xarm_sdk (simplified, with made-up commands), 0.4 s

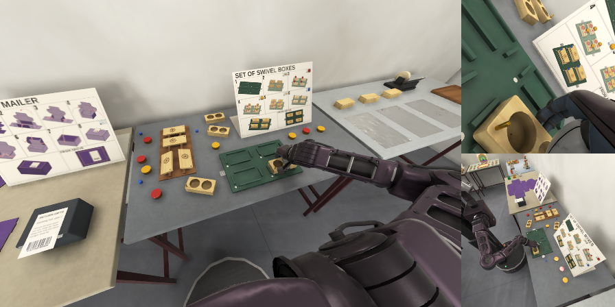R 416 -358 38, 1 -24 -97, 100 -3 2, 47, tips 13 9 104, 20 68 105, 5 68 105, -8 36 47, -18 35 42. Base. Camera 124 -29 540, 62 -22 -75, -33 -94 0
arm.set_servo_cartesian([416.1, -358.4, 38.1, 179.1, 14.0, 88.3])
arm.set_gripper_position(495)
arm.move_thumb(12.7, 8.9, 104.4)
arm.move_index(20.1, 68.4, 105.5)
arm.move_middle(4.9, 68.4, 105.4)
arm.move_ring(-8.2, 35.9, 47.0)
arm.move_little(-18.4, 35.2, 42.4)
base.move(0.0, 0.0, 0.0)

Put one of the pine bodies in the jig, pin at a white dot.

arm.set_servo_cartesian([416.3, -358.2, 32.9, 179.1, 14.0, 88.2])
arm.set_gripper_position(551)
arm.move_thumb(12.7, 5.2, 104.5)
arm.move_index(19.9, 72.4, 105.7)
arm.move_middle(5.0, 71.7, 105.6)
arm.move_ring(-8.3, 35.8, 47.2)
arm.move_little(-18.0, 34.5, 43.0)
